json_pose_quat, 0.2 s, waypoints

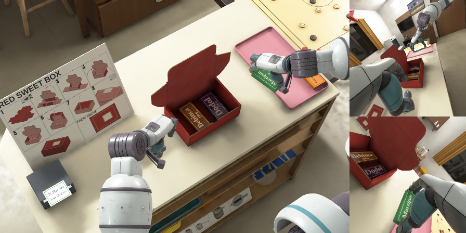R 661 -214 112, 7 -19 -98, 97 25 2, 106, tips 22 -5 154, 30 122 155, 6 121 154. L 605 260 190, 1 -20 -98, -50 85 -17, 16, tips 24 -33 133, 26 -84 136, 9 -54 93. Base. Camera -32 662 1627, 42 -29 -86, -55 -84 1
{"right": {"position": [0.661, -0.214, 0.112], "rotation": [0.086, 0.609, 0.786, -0.056], "gripper": 0.106, "thumb": [0.022, -0.005, 0.154], "index": [0.030, 0.122, 0.155], "middle": [0.006, 0.121, 0.154]}, "left": {"position": [0.605, 0.260, 0.190], "rotation": [0.021, 0.258, -0.961, 0.096], "gripper": 0.016, "thumb": [0.024, -0.033, 0.133], "index": [0.026, -0.084, 0.136], "middle": [0.009, -0.054, 0.093]}, "base": [0.000, 0.000, 0.000]}

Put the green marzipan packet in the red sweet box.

{"right": {"position": [0.666, -0.187, 0.114], "rotation": [0.091, 0.542, 0.834, -0.047], "gripper": 0.091, "thumb": [0.022, 0.013, 0.156], "index": [0.030, 0.113, 0.158], "middle": [0.006, 0.114, 0.155]}, "left": {"position": [0.606, 0.260, 0.191], "rotation": [0.020, 0.258, -0.961, 0.097], "index": [0.026, -0.084, 0.135], "middle": [0.009, -0.054, 0.092]}}
